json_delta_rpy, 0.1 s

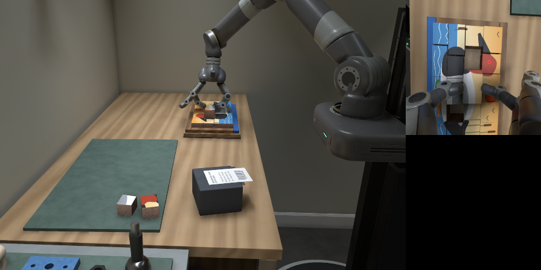R 503 -408 71, 5 25 -97, 100 -1 5, 33, tips 0 -31 158, 30 113 167, 0 25 160, -30 113 167. Base. Camera 457 1046 527, 5 -93 -37, -100 -5 0

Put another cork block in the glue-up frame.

{"arm": {"position": {"x": 0.1, "y": -1.0, "z": -3.2}, "grip": 0.12}}
